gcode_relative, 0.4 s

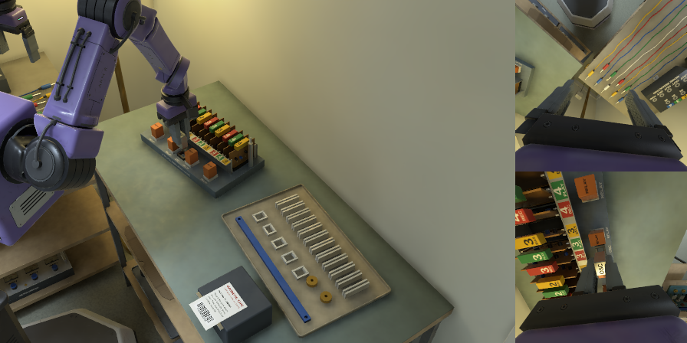R 482 -232 99, -1 0 -100, -93 37 1, 19. L 443 217 266, 0 0 -100, 0 100 0, 94. Base. Camera -435 -858 1018, 66 29 -69, 40 -91 0

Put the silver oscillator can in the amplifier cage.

T1 G91 G1 X0.1 Y0.0 Z-23.1 A0.2 B-0.3 C0.0 S7.7
